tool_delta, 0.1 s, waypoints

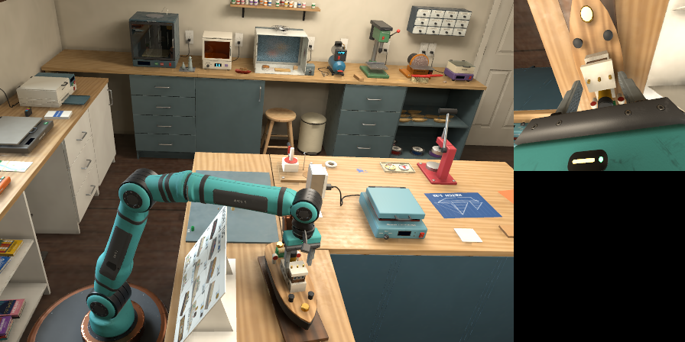R 191 935 1023, 0 100 0, -97 0 -23, 65. Base. Camera 1127, 3 51 86, 100 -6 0

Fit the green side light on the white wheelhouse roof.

R463506474500500500497 B500500500
